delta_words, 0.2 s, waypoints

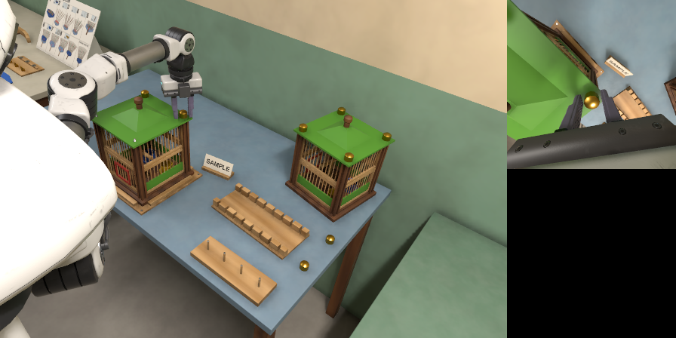R -171 641 1049, 0 100 0, 94 0 34, 33. Base. Camera 889, 4 63 78, 100 -7 0

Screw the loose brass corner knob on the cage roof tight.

R ccw 30
